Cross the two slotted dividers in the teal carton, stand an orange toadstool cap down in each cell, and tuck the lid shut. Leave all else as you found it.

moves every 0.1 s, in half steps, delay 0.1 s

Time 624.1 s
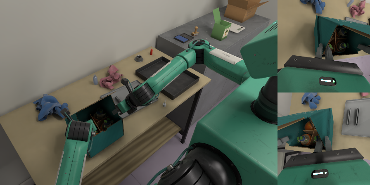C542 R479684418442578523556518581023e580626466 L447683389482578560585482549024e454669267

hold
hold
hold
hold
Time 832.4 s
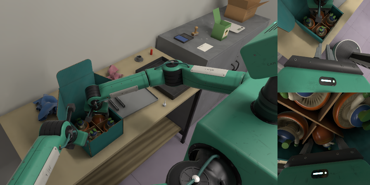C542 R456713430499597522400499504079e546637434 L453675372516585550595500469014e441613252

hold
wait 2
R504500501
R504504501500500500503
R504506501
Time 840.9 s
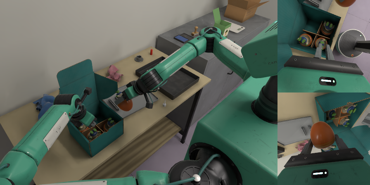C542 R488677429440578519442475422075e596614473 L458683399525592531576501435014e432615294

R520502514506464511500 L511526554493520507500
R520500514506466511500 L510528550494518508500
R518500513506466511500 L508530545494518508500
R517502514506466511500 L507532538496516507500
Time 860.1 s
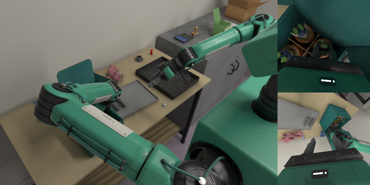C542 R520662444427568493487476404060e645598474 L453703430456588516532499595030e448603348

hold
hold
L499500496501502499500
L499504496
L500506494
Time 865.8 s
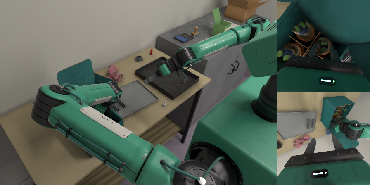C542 R516661446427568500458454422057e643603476 L455701428457589517533498594043e447601346

R490492504477530500497 L509466486500506500500
R492492503477530500500 L499466476501518501500
R492494503477530500500 L490470465504530501500
R490494501479528498500e480502503 L485472462506536500500e462500422
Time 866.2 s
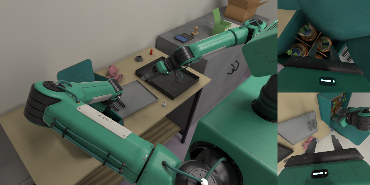C542 R514659447427569505442443442054e640605476 L455694423459588524545497589043e444595339

R490492501479528498497 L480474460504536501500e461512415
R489492503476530498496 L470482462504534501500e469504421
R490494504476530498500 L463490466503532500497
R491496506479530498500 L459498470503530500496e476520425
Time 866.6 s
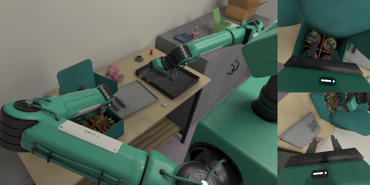C542 R512658448430571508431436467050e637606477 L449690416467587536567495574040e437595321

R493494504479528498500 L455504472504528501500e479530428
R492494503477528500500 L456510473504524501500
R492494503477530500500 L463512477503520500500
R493494504479530498497 L477520486501512499500
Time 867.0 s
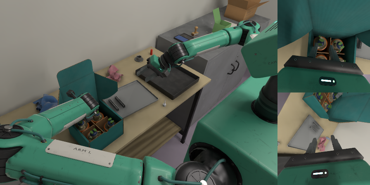C542 R510658449433573512426433495050e633607477 L440692411474586543579493560039e433599307

R493494504479530498496 L493526493500504500500
R493496504477528500500 L501516499
R493494504477528500500
R493494504477530500500 L501498499
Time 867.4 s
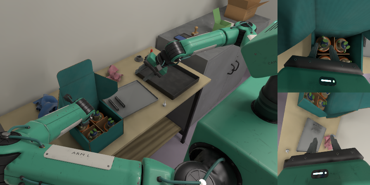C542 R508657451436576513427435523046e629608477 L439696410475586544580493559039e433602307

R492492503477530500500
R492494503479528498500e477496500
R492494503477528497497
R492494503477530500496
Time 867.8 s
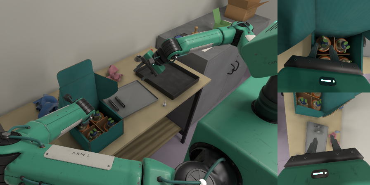C542 R505656452441579514435442549045e625608477 L439696410475586544580493559039e433602307

R494494503477530500500
R494494503479528498500
R493494504477530497500
R492494503477530500500
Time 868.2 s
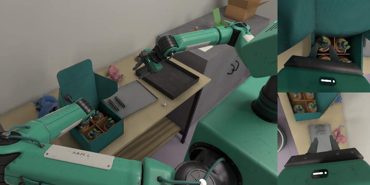C542 R504655453445582513448453572042e622609477 L439696410475586544580493559039e433602307

R493494501477528500497
R493494501477528500496
R493494501479530498500
R492494503479530498500e479498498
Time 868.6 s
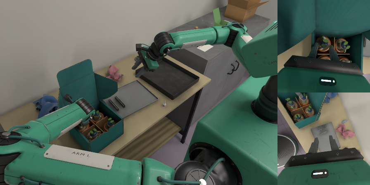C542 R502654454448585511466467588038e619610477 L439696410475586544580493559039e433602307

R490492501477530500500e483496500 Le501496507
R492492503477528500500
R494494503476528498500
R494492503479530498497
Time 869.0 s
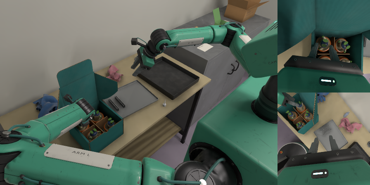C542 R499653455451587507487484598038e616609477 L439696410475586544580493559039e433601307

R493494501479530498500
R492494500477528500500
R493494501479526498500
R496496501487518499500
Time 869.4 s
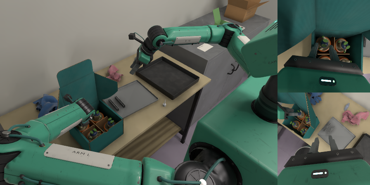C542 R497652455453588503508501600035e613610477 L439696410475586544580493559039e433601307

hold
hold
hold
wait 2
R503498500 L503498500
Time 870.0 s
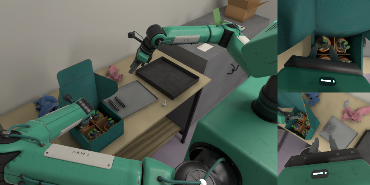C542 R497652455453588503511502599035e613610477 L439696410475586544580493559039e433601307

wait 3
L504502501
L504508504
L503512506
L503514506501500501500
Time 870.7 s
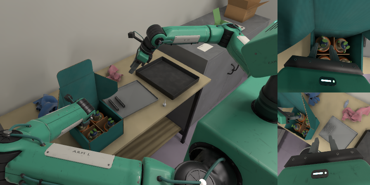C542 R497652455453588503511502599035e613610477 L439698411475586544580493559039e433602309

L501512507
R501498499 L500510506
L499510504
L499510504
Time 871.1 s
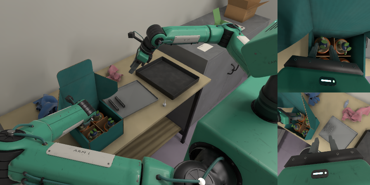C542 R497652455453588503511502599035e613610477 L439701412475586544580494559039e433605310

L500506503
hold
L501498499
hold
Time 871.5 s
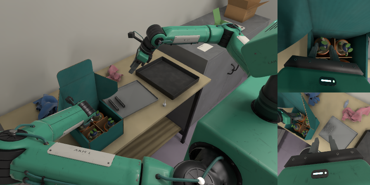C542 R497652455453588503511502599035e613610477 L439702413475586544580493559039e433605311

hold
L500502500
L497508503
L499510504
L499510504
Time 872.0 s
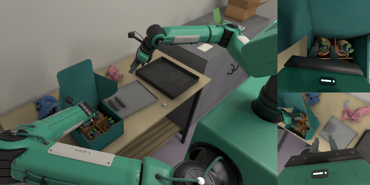C542 R497652455453588503511502599035e613610477 L438704414475586544580493559039e433607312

L499508504
L499508504
hold
hold
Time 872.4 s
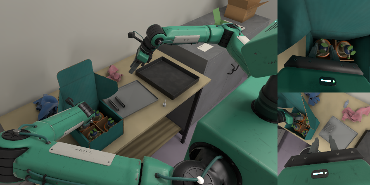C542 R497652455453588503511502599035e613610477 L438706415475586544580493559039e433608313

hold
L499500499
L499502499
L501502499
hold
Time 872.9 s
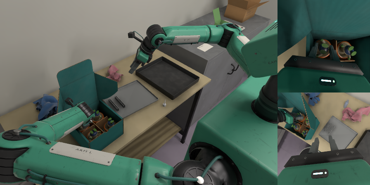C542 R497652455453588503511502599035e613610477 L437706415475586544580493559039e433608313

hold
L501498499500500500497
L501498499500500500496
hold
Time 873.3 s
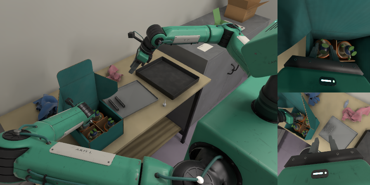C542 R497652455453588503511502599035e613610477 L437706415475586544580493559035e433608313

L503498500500500500497
hold
L501498499500500500497
hold
hold
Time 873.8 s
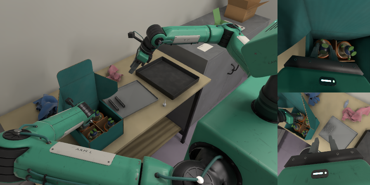C542 R497652455453588503511502599035e613610477 L437706415475586544580493559031e434608313

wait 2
L501498499500500500495
hold
L501496499500500500504
L503494497
L504492499
L503492500
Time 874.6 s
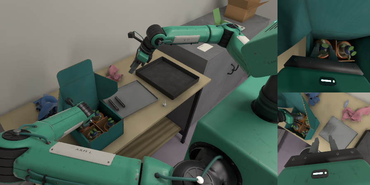C542 R497652455453588503511502599035e613610477 L437706415475586544580493559031e433608313

L503494500
L503496500
hold
hold
hold
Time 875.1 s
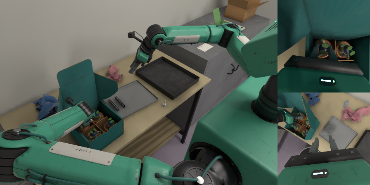C542 R497652455453588503511502599035e613610477 L438705415475586544580493559031e434608313

L503496503501486501500e503502514
L504498504501470501500
L506498503501466501500
L503498500501466501500
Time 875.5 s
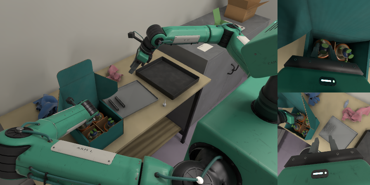C542 R497652456453588503511502599035e613610477 L438705416467586540569493572031e434609316

L501498499501464501500e507510530
L500498497500464500500
L503498497500466500500
L503498497500464500500
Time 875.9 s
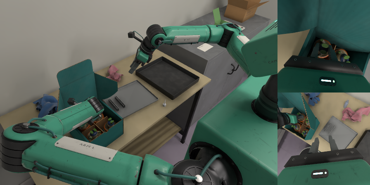C542 R497652455453588503511502599035e613610477 L438705416457585530548493588031e435612322

L503498497500464500500
L501498496500466500500e511508534
L501498496500466500500
L501496496500464500500
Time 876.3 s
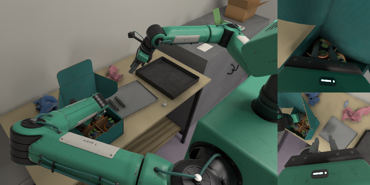C542 R497652456453588503511502599035e613610477 L438705415451585518523493597031e437613328

L501498496500464500500
L501498496500466500500
L501498496500466500500
L504498496500464500500
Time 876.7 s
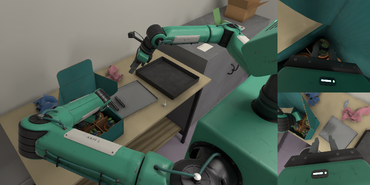C542 R497652456453588503511502599035e613610477 L438705415448585504496492600031e440616333

L503498494501464501500e514508531
L503498497501468501500
L503496497500480500500
hold
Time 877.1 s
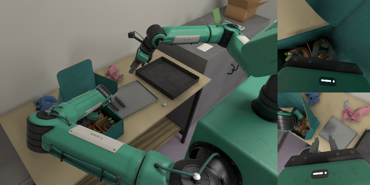C542 R497652456453588503511502599035e613610477 L438705415448585493474492596031e442617337

L500498497
hold
hold
hold
L500498497500494500500
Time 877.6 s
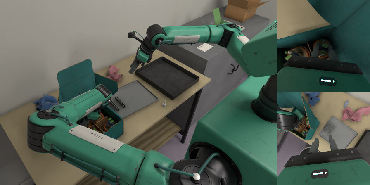C542 R497652456453588503511502599035e613610477 L438705414448585493474492596031e442617337

L501498496500486500500
L503498494500478500500
L501498493500474500500
L501498493500474500500
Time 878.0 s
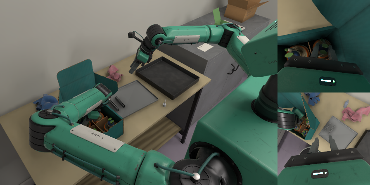C542 R497652456453588503511502599035e613610477 L438705414449585486462492592031e443619339

L503498494500474500500
L503498494500474500500
L503498494500478500500
L504498496500486500500
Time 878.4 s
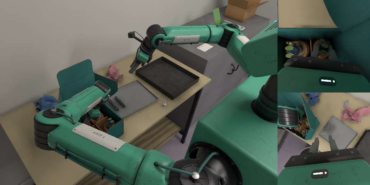C542 R497652456453588503511502599035e613610477 L438705413453585477445492583031e444621342

L503498497501492501500
hold
hold
hold
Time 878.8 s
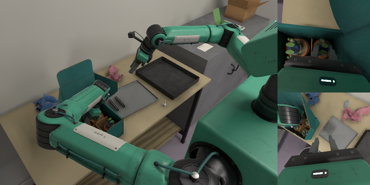C542 R497652456453588503511502599035e613610477 L438705413454585475440491580031e445621342

L501498499
L503498500
hold
L503500500
hold
L501500499
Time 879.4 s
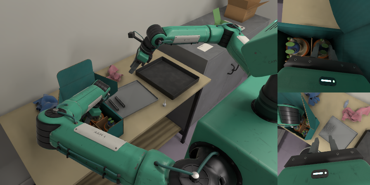C542 R497652456453588503511502599035e613610477 L439706413454585475440491580031e445621343

hold
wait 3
L501500499
hold
hold
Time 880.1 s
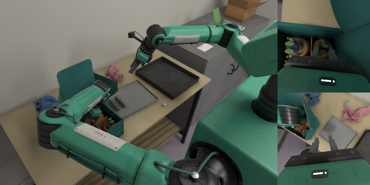C542 R497652456453588503511502599035e613610477 L439706413454585475440491580031e445622343

hold
L500498497500500500509
hold
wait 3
L501500499500500500510
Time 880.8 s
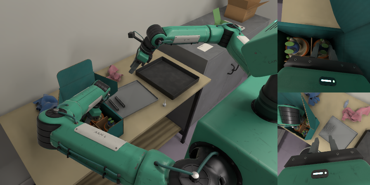C542 R497652456453588503511502599035e613610477 L439706413454585475440491580031e445622343

L501500499500500500504
hold
hold
L501496496500500500504
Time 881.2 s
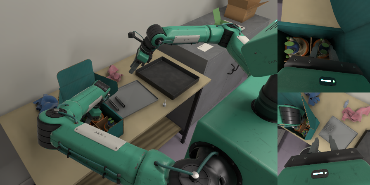C542 R497652456453588503511502599035e613610477 L439706413454585475440492580035e445622343

hold
L501498499
hold
hold
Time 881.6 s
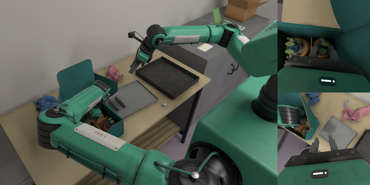C542 R497652456453588503511502599035e613610477 L439706413454585474440492580039e445622343

hold
hold
hold
hold
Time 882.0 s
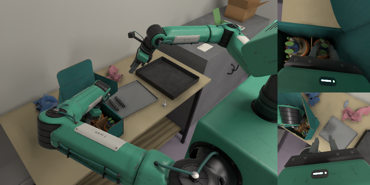C542 R497652456453588503511502599035e613610477 L439706413454585474440492580039e445622343

hold
hold
hold
L500498497500500500504
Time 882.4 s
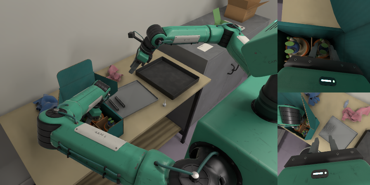C542 R497652456453588503511502599035e613610477 L439706413454585474440492580039e445622343

hold
hold
hold
L504492499
L508488500
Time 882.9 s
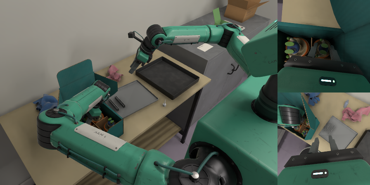C542 R497652456453588503511502599035e613610477 L439706413454585474440492580043e445621343

L508486500
L508484500
L508480500
L511476503
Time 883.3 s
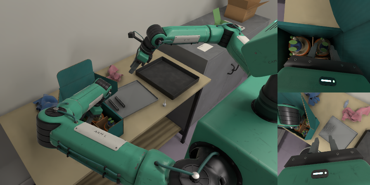C542 R497652456453588503511502599035e613610477 L441702414454585475440492580043e445620343

L513472504
L514468503501500499500
L517468492504498493500
L520468477507496487500
